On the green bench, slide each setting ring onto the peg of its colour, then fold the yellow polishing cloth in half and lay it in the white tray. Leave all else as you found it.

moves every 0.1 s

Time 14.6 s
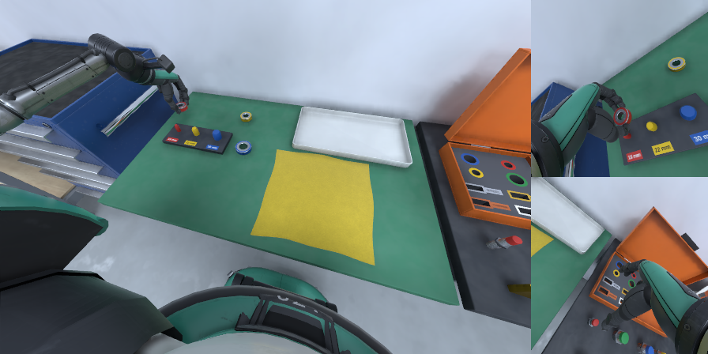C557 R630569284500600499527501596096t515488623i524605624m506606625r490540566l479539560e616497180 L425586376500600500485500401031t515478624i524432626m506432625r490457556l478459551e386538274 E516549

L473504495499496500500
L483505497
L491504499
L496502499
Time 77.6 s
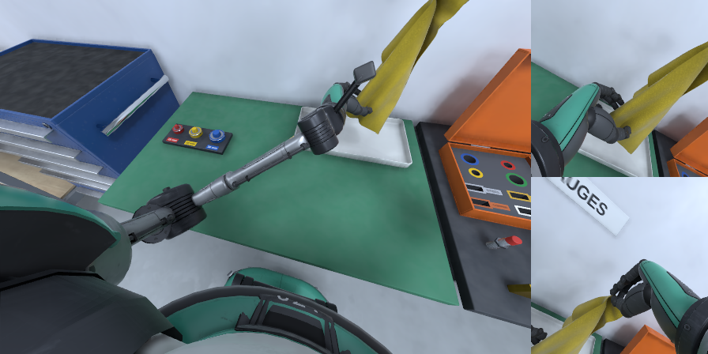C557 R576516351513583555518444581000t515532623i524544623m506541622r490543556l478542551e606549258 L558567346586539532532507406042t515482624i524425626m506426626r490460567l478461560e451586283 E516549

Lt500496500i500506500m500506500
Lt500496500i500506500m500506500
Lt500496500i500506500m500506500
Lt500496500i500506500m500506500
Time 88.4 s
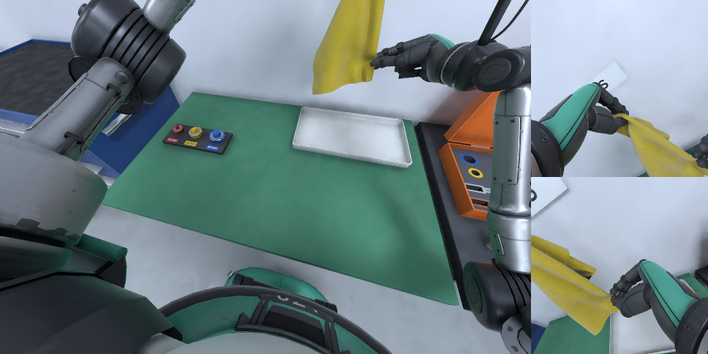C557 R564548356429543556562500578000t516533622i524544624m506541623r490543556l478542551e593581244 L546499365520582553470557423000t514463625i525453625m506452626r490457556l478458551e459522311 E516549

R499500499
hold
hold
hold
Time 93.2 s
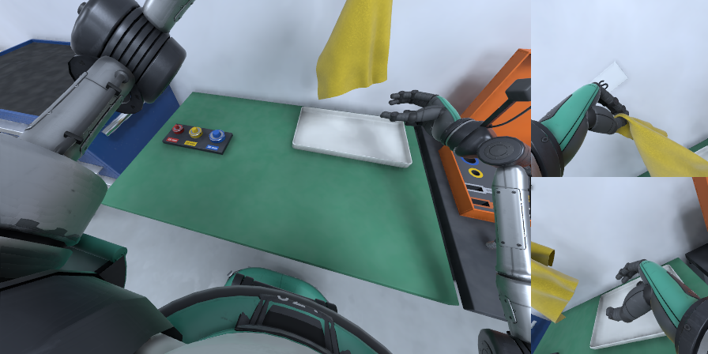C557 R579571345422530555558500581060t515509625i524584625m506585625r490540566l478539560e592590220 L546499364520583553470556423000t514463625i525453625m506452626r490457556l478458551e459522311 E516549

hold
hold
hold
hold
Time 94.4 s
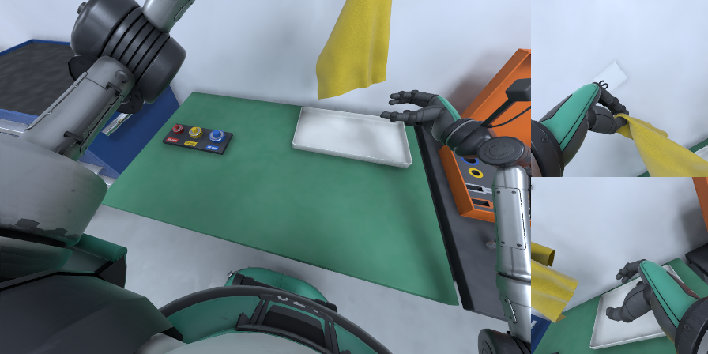C557 R579571345422530555558500581060t515509625i524584625m506585625r490540566l478539560e592590220 L546499364520583553470556423000t514463625i525453625m506452626r490457556l478458551e459522311 E516549

hold
hold
hold
hold
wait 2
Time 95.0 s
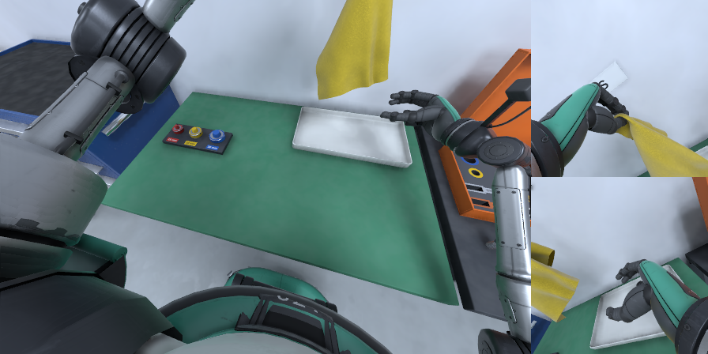C557 R579571345422530555558500581060t515509625i524584625m506585625r490540566l478539560e592590220 L546499364520583553470556423000t514463625i525453625m506452626r490457556l478458551e459522311 E516549

hold
hold
hold
hold
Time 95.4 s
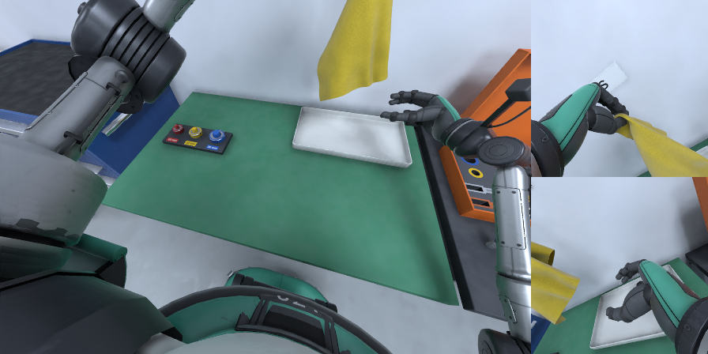C557 R579571345422530555558500581060t515509625i524584625m506585625r490540566l478539560e592590220 L546499364520583553470556423000t514463625i525453625m506452626r490457556l478458551e459522311 E516549

hold
hold
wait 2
R499499500e511494497
Re526484492
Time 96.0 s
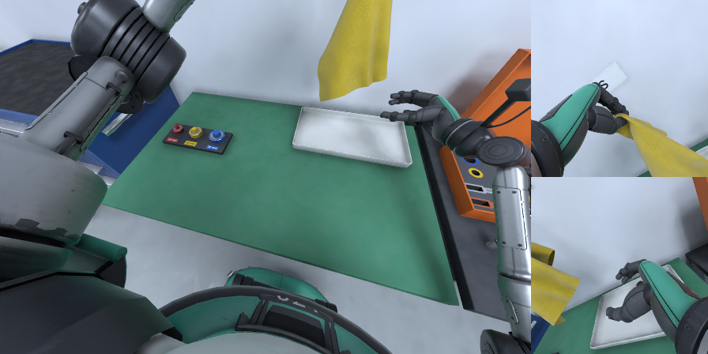C557 R579570345422530555558500581060t515509625i524584625m506585625r490540566l478539560e594589220 L546499364520583553470556423000t514463625i525453625m506452626r490457556l478458551e459522311 E516549

R500499500e535477490
Re535473491
R500499500e532471493
Re528469495
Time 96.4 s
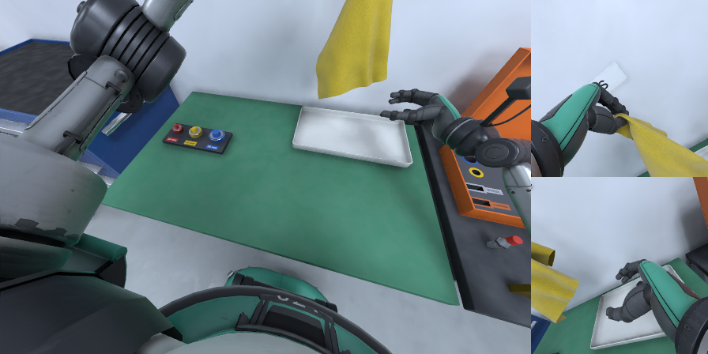C557 R579570345422530556558500581060t515509625i524584625m506585625r490540566l478539560e608578216 L546499364520583553470556423000t514463625i525453625m506452626r490457556l478458551e459522310 E516549

Re525469497
Re522470499
Re519472500
R500499500e516474501
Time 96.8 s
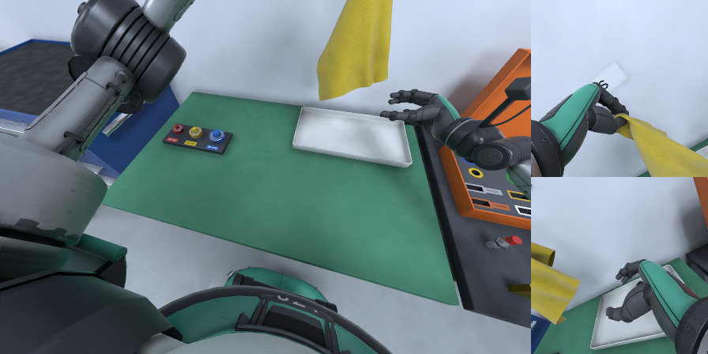C557 R579570345422530556558500581060t515509625i524584625m506585625r490540566l478539560e618565216 L546499364520583553470556423000t514463625i525453625m506452626r490457556l478458551e459522311 E516549

Re513476502
R499499500e510478502
Re508480502
Re507482502
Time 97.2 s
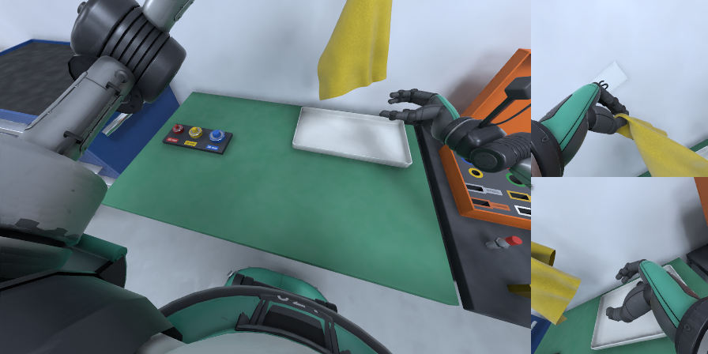C557 R579570345422529556558500581060t515509625i524584625m506585625r490540566l478539560e623556217 L546499364520583553470556423000t514463625i525453625m506452626r490457556l478458551e459522310 E516549

Re506484503
Re505486502
Re504487502
Re504488502
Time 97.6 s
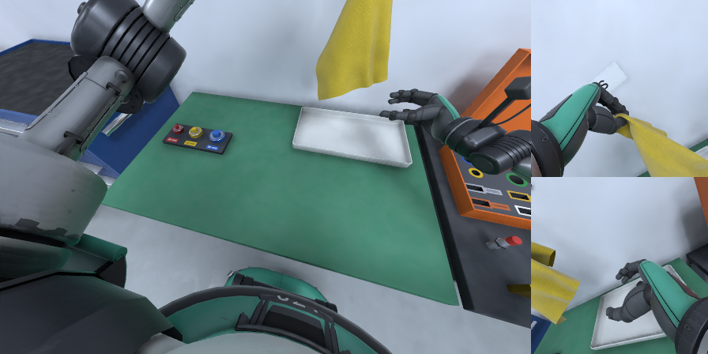C557 R579571345422529556558500581060t515509625i524584625m506585625r490540566l478539560e625550218 L546499364520583553470556423000t514463625i525453625m506452626r490457556l478458551e459522310 E516549

R495500498501501500500t500505500i500495500m500495500
R489500496502504502500
R482501493504507503500i500495500m500495500
R478501490505510504500t500502500i500499500m500499500
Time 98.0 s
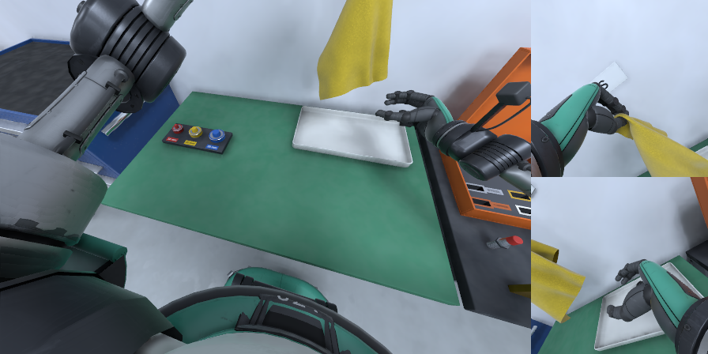C557 R574570343425526560562499578051t515513625i524579625m506580625r490540566l478539560e622558215 L546499364520583553470556423000t514463625i525453625m506452626r490457556l478458551e459522310 E516549

R474501488505512504500t500509499i499495499m500496499r500500498l501501498
R468501486505512505500t499500500i500499500m500499500r500500501l501500500e462554489
R462501484506512505500t500506500i500496500m500496500r500500499l501500499e452554489
R458501484506513505500t500497500i500502500m500501500r500500501l500500501e442553490
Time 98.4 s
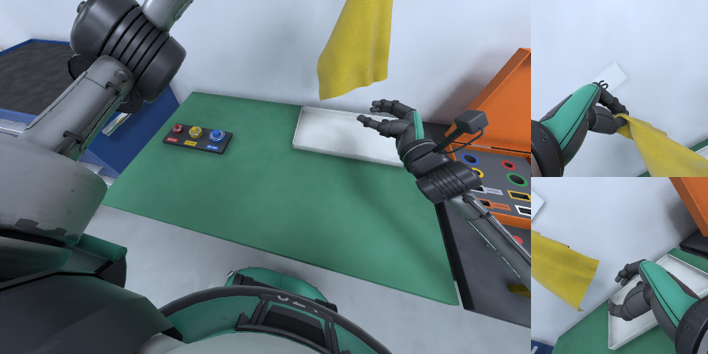C557 R563570339434518573574498568045t515517624i524577625m506578625r490540565l479539559e607580210 L546499364520583553470556423000t514463625i525453625m506452626r490457556l478458551e459522311 E516549

R459500487506513505500t500498500m500501500e435548493
R462500493506512505500e434539497
R469501501506511505500e438529502
R478501509505510504500e446519508
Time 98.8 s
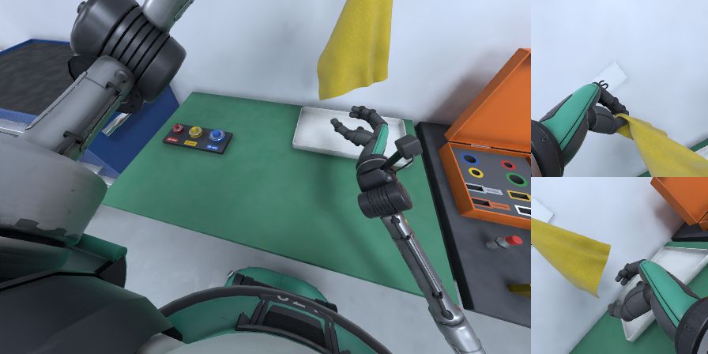C557 R546570335449505586586499551048t515515624i523578625m506578625r490540566l479539560e580597208 L546499364520583553470556423000t514463625i525453625m506452626r490457556l478458551e459522311 E516549

R485500512504508503500e461511511
R490500510502505502500e480504511
R495500506501502501500e494500508
R499499503e499499504
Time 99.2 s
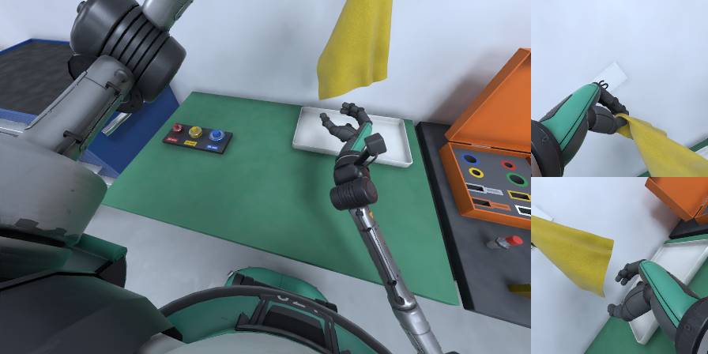C557 R542570340456500590590500544048t515515624i523578625m506579625r490540566l479539560e570600212 L546499364520583553470556423000t514463625i525453625m506452626r490457556l478458551e459522310 E516549

Re500500501
hold
hold
hold
hold
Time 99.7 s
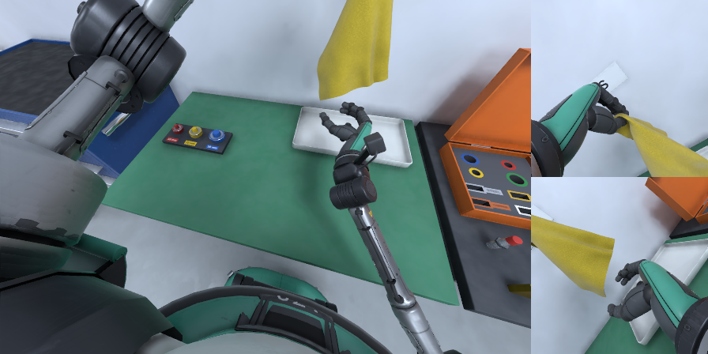C557 R542570340456500590590500544048t515515624i523578625m506579625r490540566l479539560e569600213 L546499364520583553470556423000t514463625i525453625m506452626r490457556l478458551e459522310 E516549

hold
hold
hold
R497500504t500503500i500497500m500497500
R495499509t500506499i500498500m500498500
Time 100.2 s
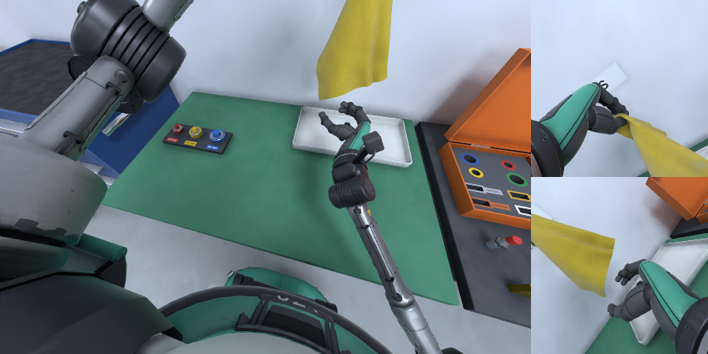C557 R541570341456500590590500544046t515516624i523577625m506577625r490540566l479539560e569600213 L546499364520583553470556423000t514463625i525453625m506452626r490457556l478458551e459522311 E516549

R493499514t500502500
R493498516t500504500i500499500m500498500e494499517
R492497517t501510499i500495500m500495499r500500498l500500498e494498518
R492495516t500501500i500499500m500499500r500500501l501500500e494498518
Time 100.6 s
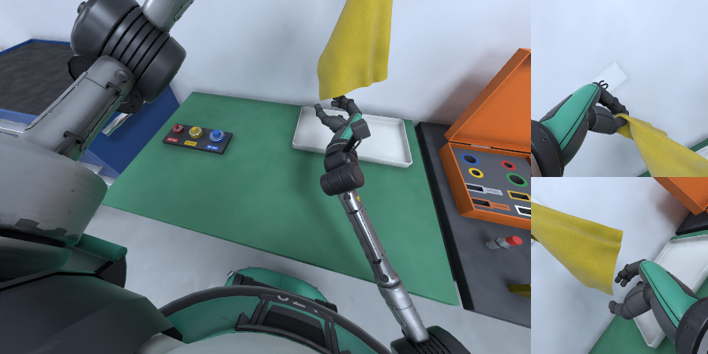C557 R538569348456500590590500544035t516524624i523574625m506574624r490540565l479539559e566600220 L546499364520583553470556423000t514463625i525453625m506452626r490457556l478458551e459522310 E516549

R494493512t500497500r500500501e495498515
R496492508m500502501r500500501l500500501e498498512
R497492505e502497510
R498493503e505497508
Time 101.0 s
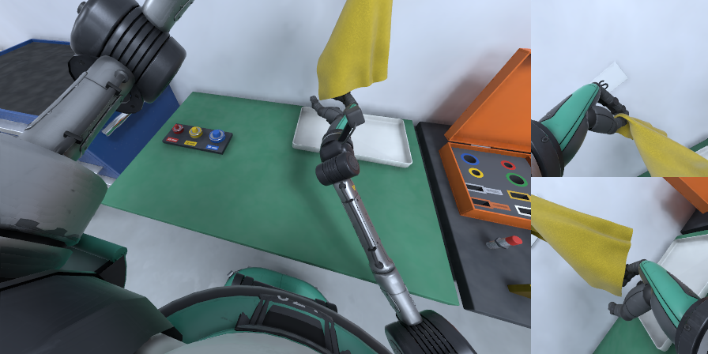C557 R536566351456500590590500544041t515519624i523575625m506575625r490540566l479539560e565599226 L546499364520583553470556423000t514463625i525453625m506452626r490457556l478458551e459522311 E516549

Re504498505
hold
hold
R500499500
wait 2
Rt500505500i500496500m500495500
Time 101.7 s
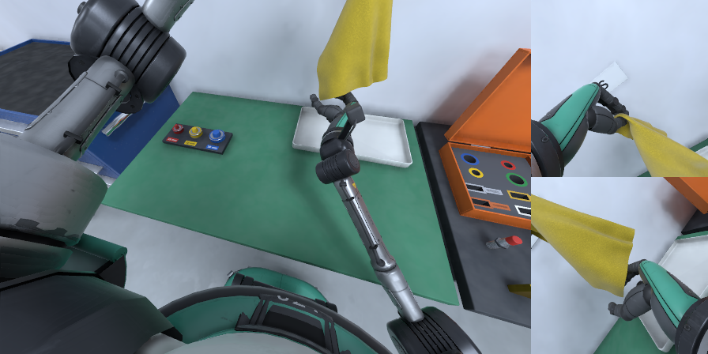C557 R536565352456500590590500544042t515519624i523575625m506575625r490540566l478539560e566598227 L546499364520583553470556423000t514463625i525453625m506452626r490457556l478458551e459522311 E516549

hold
Rt500505500i500496500m500495500
Rt500504500i500496500m500495500
Rt500503500i500496500m500495500
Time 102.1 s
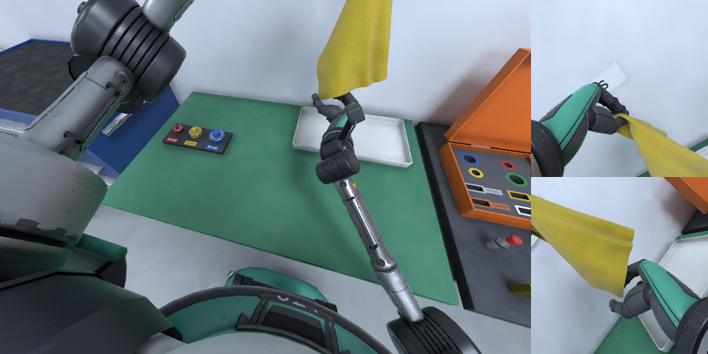C557 R536565352456500590590500544029t515525624i523570625m506568625r490540566l478539560e566598227 L546499364520583553470556423000t514463625i525453625m506452626r490457556l478458551e459522311 E516549

Rt500503500i500496500m500495500
Rt500503500i500496500m500495500
Rt500503500i500496500m500495500
Rt500504500i500496500m500495500
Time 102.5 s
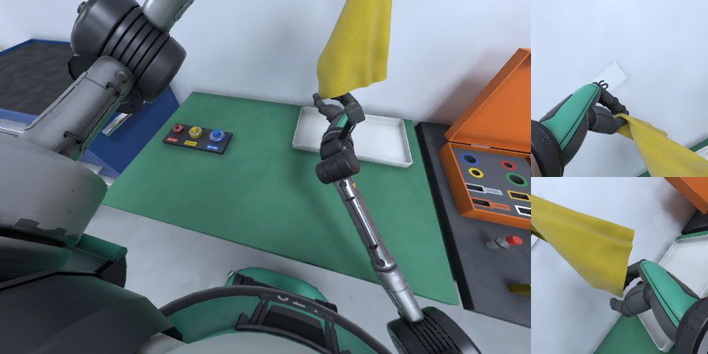C557 R536565352456500590590500544021t515528624i523565625m506562625r490540566l478539560e566598227 L546499364520583553470556423000t514463625i525453625m506452626r490457556l478458551e459522311 E516549

Ri500496500m500495500
Rt500504500i500496500m500495500
Rt499504500i500496500m500495500
Rt499504500i500496500m500495500
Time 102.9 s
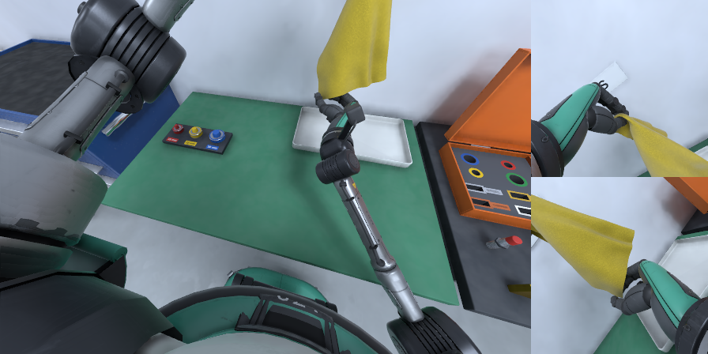C557 R536565352456500590590500544012t515532624i523561625m506557626r490540566l478539560e566598227 L546499364520583553470556423000t514463625i525453625m506452626r490457556l478458551e459522311 E516549

Rt500504500i500496500m500494500
Rt500504500i500496500m500495500
Rt500504500i500496500
Rt500504500i500496500
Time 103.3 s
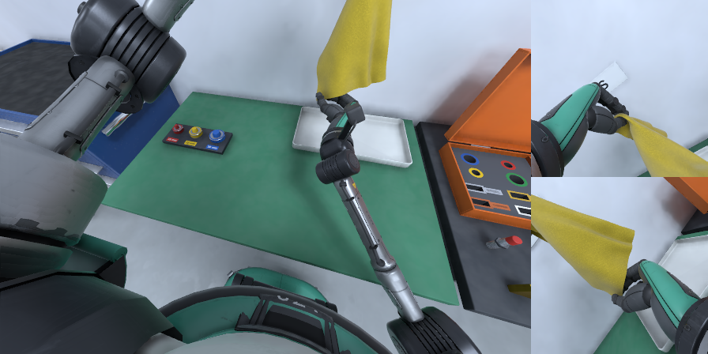C557 R536565352456500590590500544002t515536624i524556625m506551626r490540566l478539560e566598227 L546499364520583553470556423000t514463625i525453625m506452626r490457556l478458551e459522311 E516549

Rt500504500i500495500m500495500
Rt500505500i500495500
Rt500506500i500495500
Rt500508499i500495499
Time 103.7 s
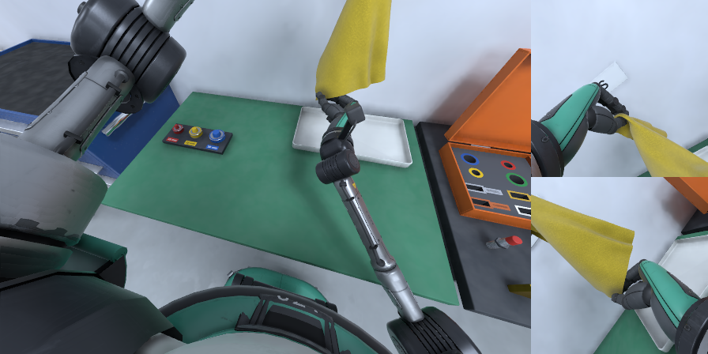C557 R536565352456500590590500544000t515537626i524551626m507550627r490540566l478539560e566598227 L546499364520583553470556423000t514463625i525453625m506452626r490457556l478458551e459522311 E516549

Rt500509497i499497499m499494497
Rt502521492i497491496m498488493r500500498l500500498
Rt503531486i495486494m497483490r500500497l501500497
Rt504533484i496485493m498483489
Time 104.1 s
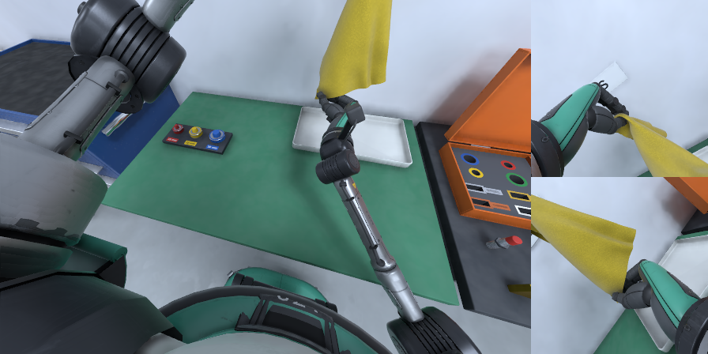C557 R536565352456500590590500544000t515540625i523550625m505548626r490540564l478539558e566598227 L546499364520583553470556423000t514463625i525453625m506452626r490457556l478458551e459522311 E516549

Rr500500497l501501497
Rr500500497
Rl501500498
Ri502484493r500500497l500500498
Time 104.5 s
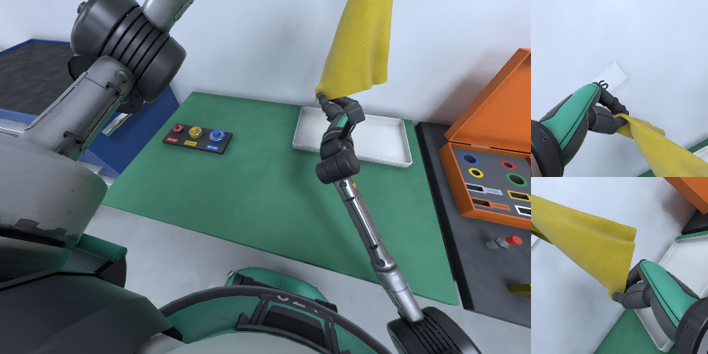C557 R536565352456500590590500544000t514539625i517551625m506546625r490540561l479540555e566598227 L546499364520583553470556423000t514463625i525453625m506452626r490457556l478458551e459522311 E516549

Rl500500498
Rr500501497l500500498
Rl500501498
Ri495485493r500501498
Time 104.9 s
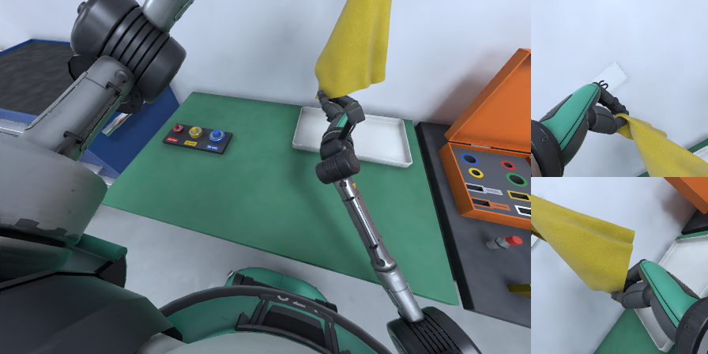C557 R536565352456500590590500544000t518541625i525550625m506545624r490541558l479540552e566598227 L546499364520583553470556423000t514463625i525453625m506452626r490457556l478458551e459522311 E516549

Ri495486493m498488492
Rr499501499l500501499
Ri497484493
Rr500501499
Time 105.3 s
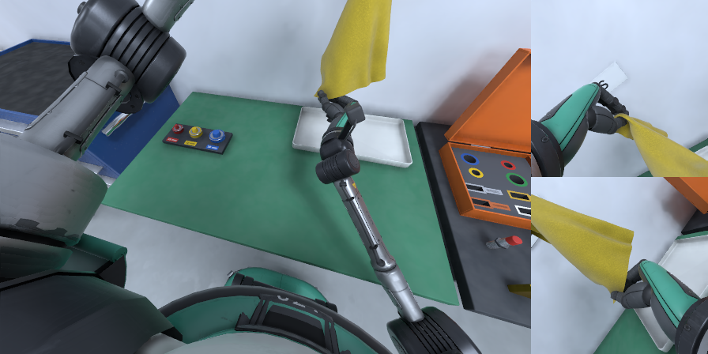C557 R536565352456500590590500544000t519541625i520551626m506543623r490541557l478541551e566598227 L546499364520583553470556423000t514463625i525453625m506452626r490457556l478458551e459522311 E516549

Rr500501499
Ri495484493m499493495r500502499
Ri494485493
Rm500498499
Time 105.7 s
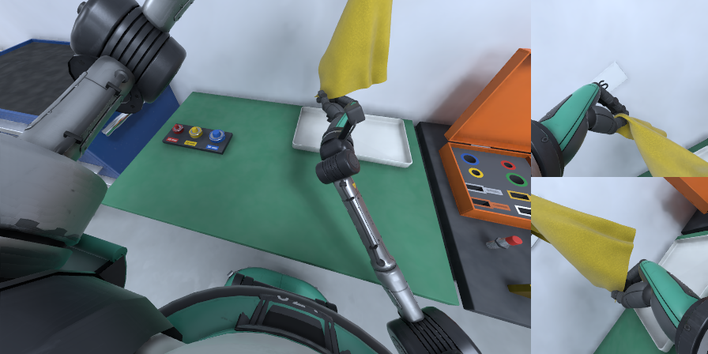C557 R536565352456500590590500544000t518543624i518553626m505535618r490543556l478542551e566598227 L546499364520583553470556423000t514463625i525453625m506452626r490457556l478458551e459522311 E516549

Ri498482492
hold
hold
hold
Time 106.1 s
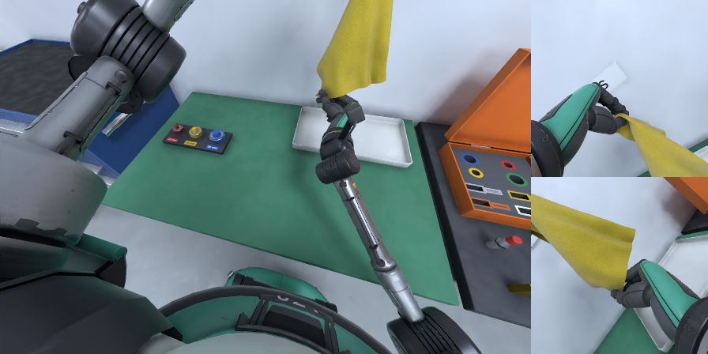C557 R536565352456500590590500544000t521544624i527552626m505535618r490543556l478542551e566598227 L546499364520583553470556423000t514463625i525453625m506452626r490457556l478458551e459522311 E516549

Ri493483493
hold
Rt499527486
Ri497481492
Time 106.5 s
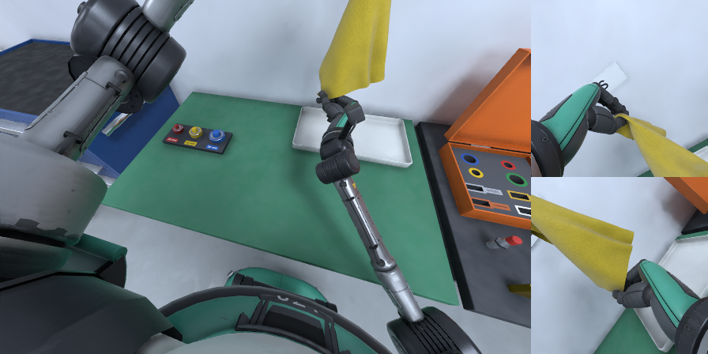C557 R536565352456500590590500544000t517545624i521554627m505534618r490543556l478542551e566598227 L546499364520583553470556423000t514463625i525453625m506452626r490457556l478458551e459522311 E516549

hold
hold
Rt498528486
Ri491484493
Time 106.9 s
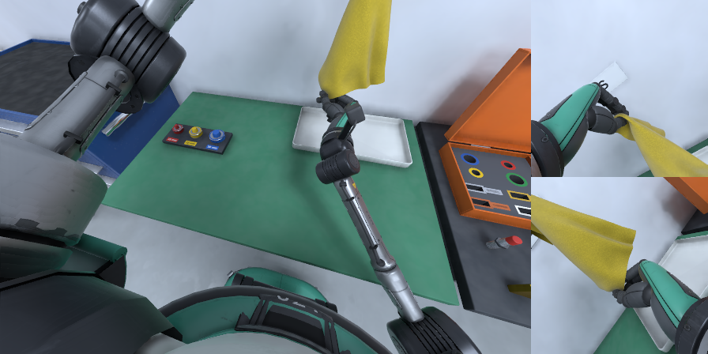C557 R536565352456500590590500544000t518547623i529552626m505535618r490543556l478542551e566598227 L546499364520583553470556423000t514463625i525453625m506452626r490457556l478458551e459522311 E516549

Rt501525487
hold
hold
hold
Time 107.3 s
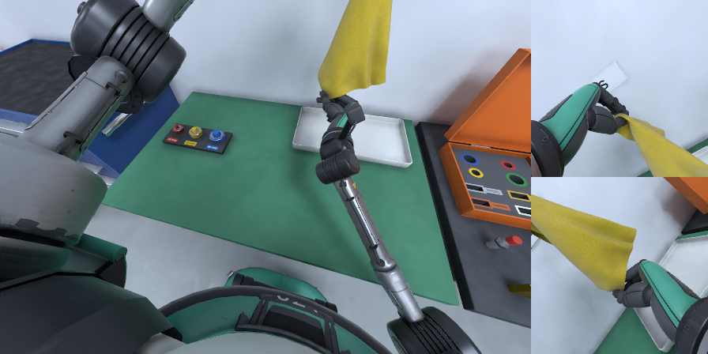C557 R536565352456500590590500544000t518547623i529552626m505535618r490543556l478542551e566598227 L546499364520583553470556423000t514463625i525453625m506452626r490457556l478458551e459522311 E516549

hold
hold
hold
hold
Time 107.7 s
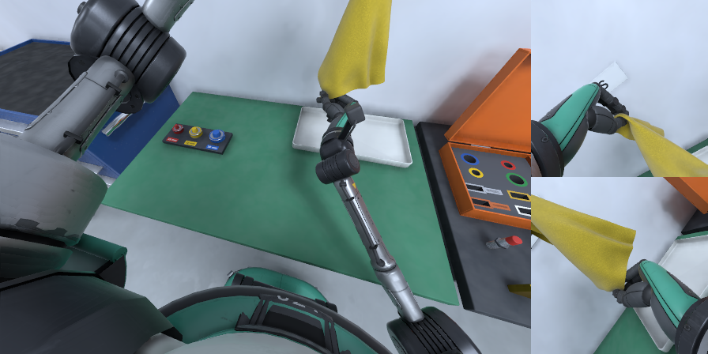C557 R536565352456500590590500544000t518547623i529552626m505535618r490543556l478542551e566598227 L546499364520583553470556423000t514463625i525453625m506452626r490457556l478458551e459522311 E516549

hold
hold
hold
hold
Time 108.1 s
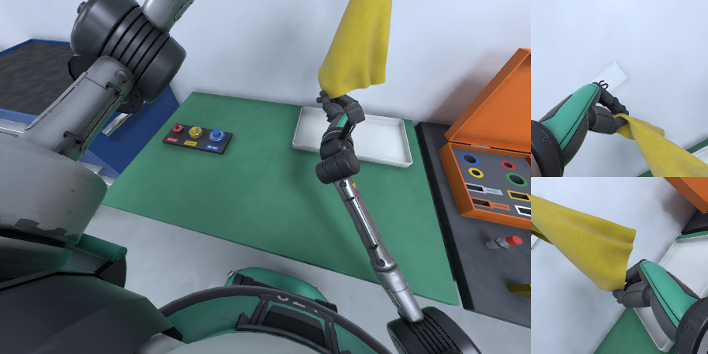C557 R536565352456500590590500544000t518547623i529552626m505535618r490543556l478542551e566598227 L546499364520583553470556423000t514463625i525453625m506452626r490457556l478458551e459522311 E516549

hold
hold
hold
hold
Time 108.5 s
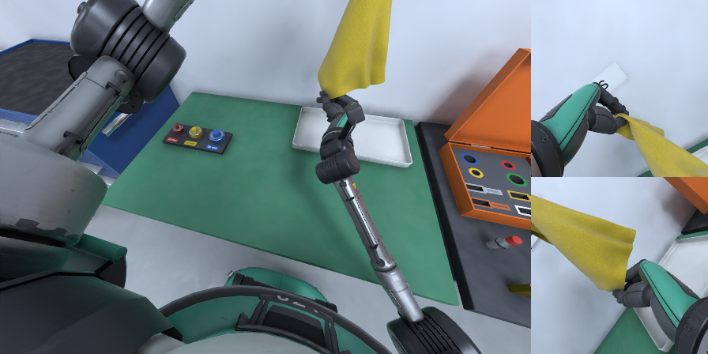C557 R536565352456500590590500544000t518547623i529552626m505535618r490543556l478542551e566598227 L546499364520583553470556423000t514463625i525453625m506452626r490457556l478458551e459522311 E516549

hold
hold
R506497499499500498500e514497502 L494498501499500498500
R513495498498499495500e524495503 L488497503498500496500
R517493497498498492500e527493501 L484497504497499495500
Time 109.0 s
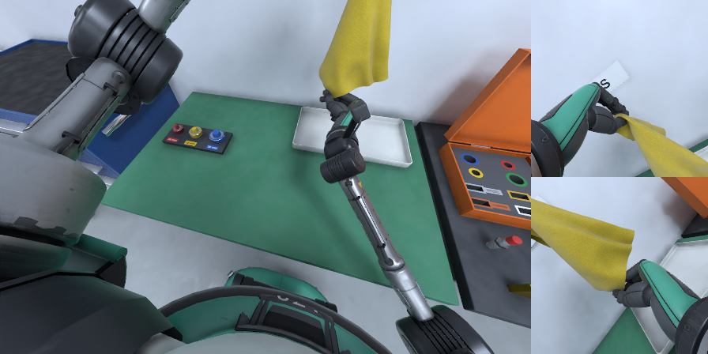C557 R539565351456503590590497544000t518547623i529552626m505535618r490543556l478542551e571597228 L543498365523583551472556422000t514463625i525453625m506452626r490457556l478458551e457523311 E516549

R520491497497498491500e528492501 L482498504496499495500
R523487497497498490500e532488502 L479498504495499494500
R525484497496498489500e536485503 L477501505495499493500
R526481497496498487500 L476503506495499492500
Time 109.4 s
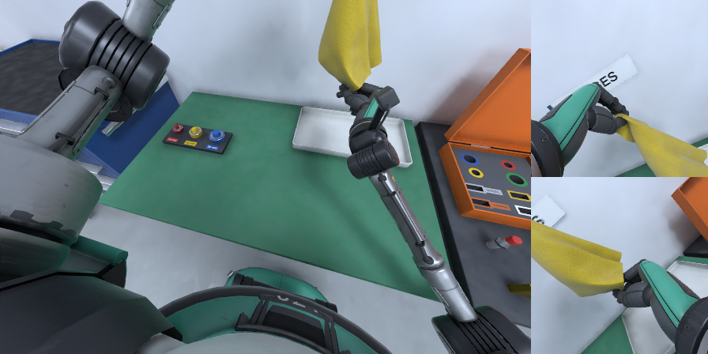C557 R547561350454512588587488547000t517547623i529552626m505535618r490543556l478542551e585592229 L536498366529583547478554419000t514463625i525453625m506452626r490457556l478458551e450526311 E516549

R527479497495497486500 L475506506494498491500
R527474497495496486500 L475509506493498491500
R526471497495497485500 L476512505493498490500
R525468498495497484500e538463507 L478516505493498490500
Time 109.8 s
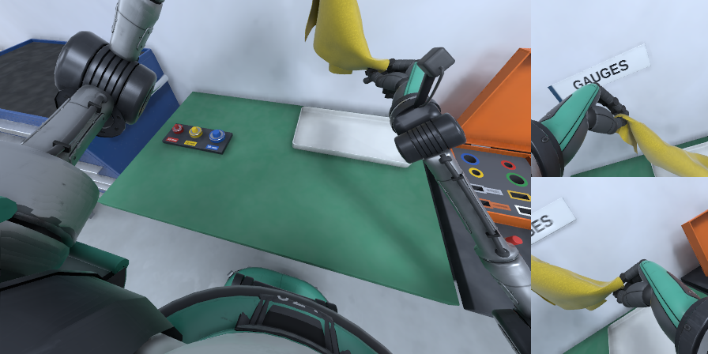C557 R560550349455530584580472552000t517548623i529552626m505536619r490543556l478542551e601581230 L525502369541582540488548413000t514463625i525453625m506452626r490457556l478458551e442533311 E516549

R523465499494496484500 L479519504493499490500
R520463500494496483500 L482523503493499489500
R516462501494496483500 L485526503492498489500e480523492
R513461502494497483500 L489528502492498489500
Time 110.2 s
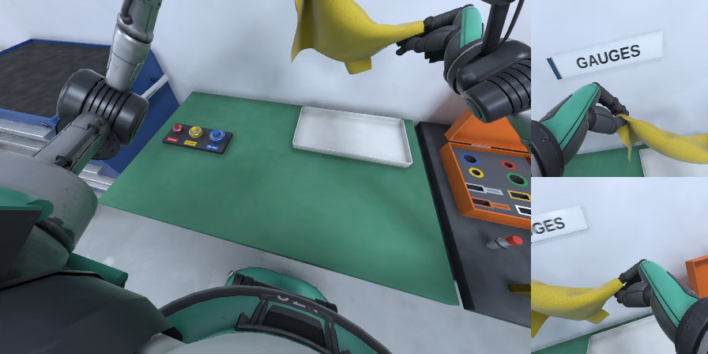C557 R569536349461547579568458560000t517548623i529552626m505536619r490543556l478542551e614564234 L517512370553578532498539408000t514463625i525453625m506452626r490457556l478458551e433543308 E516549

R510460502494497482500 L492530500493498489500
R506461504494496482500 L497532499492498489500
R501462505494496483500 L500533498492498489500
R497464506494496483500 L503533498493498489500
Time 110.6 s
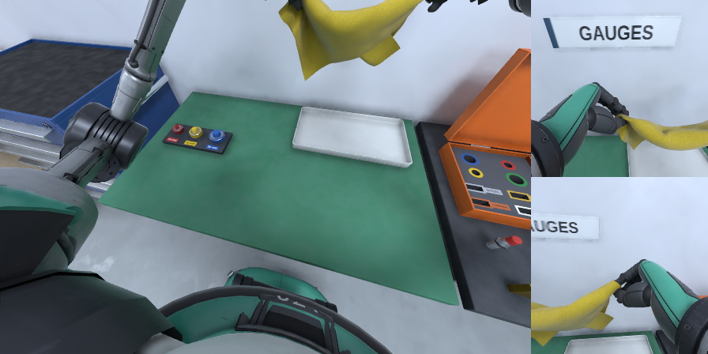C557 R573521351470561573554448566000t517548623i529552626m505536619r490543556l478542551e617551243 L516523370563573526505530405000t514463625i525453625m506452626r490457556l478458551e428554304 E516549

R494466507494496483500 L507532497493499490500
R491468508495497484500e493470523 L511530495493499490500
R489471508495497485500 L513529494493498490500
R487475508495497485500 L515527494493498490500e503519490
